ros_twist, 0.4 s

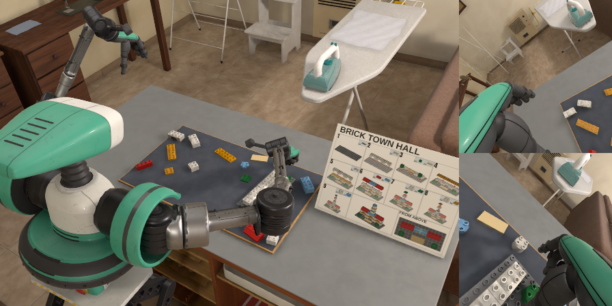R 652 -279 64, 2 3 -100, 99 11 3, 71, tips 15 -12 123, 15 105 124, 6 44 76, -10 40 66, -21 39 59. L 557 215 446, 0 0 -100, -100 0 0, 96, tips 15 12 123, 21 -106 124, 4 -106 125, -13 -107 122, -28 -104 102. Base. Camera -446 -755 1148, 65 41 -64, 47 -88 -8

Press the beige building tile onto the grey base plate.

right_twist: {linear: {x: 0.013, y: 0.020, z: 0.018}, angular: {x: 0.00, y: 0.00, z: 0.02}}
right_gripper: {position: 0.049}
right_thumb: {thumb_x: 0.000, thumb_y: 0.041, thumb_z: -0.002}
right_index: {index_x: 0.000, index_y: -0.035, index_z: 0.004}
right_middle: {middle_x: 0.000, middle_y: 0.000, middle_z: 0.000}
right_ring: {ring_x: 0.000, ring_y: 0.000, ring_z: 0.000}
right_little: {little_x: 0.000, little_y: 0.000, little_z: 0.000}
left_twist: {linear: {x: 0.000, y: 0.000, z: 0.000}, angular: {x: 0.00, y: 0.00, z: 0.00}}
left_gripper: {position: 0.096}
left_thumb: {thumb_x: 0.000, thumb_y: 0.000, thumb_z: 0.000}
left_index: {index_x: 0.000, index_y: 0.000, index_z: 0.000}
left_middle: {middle_x: 0.000, middle_y: 0.000, middle_z: 0.000}
left_ring: {ring_x: 0.000, ring_y: 0.000, ring_z: 0.000}
left_little: {little_x: 0.000, little_y: 0.000, little_z: 0.000}
cmd_vel: {linear: {x: 0.000, y: 0.000}, angular: {z: 0.000}}
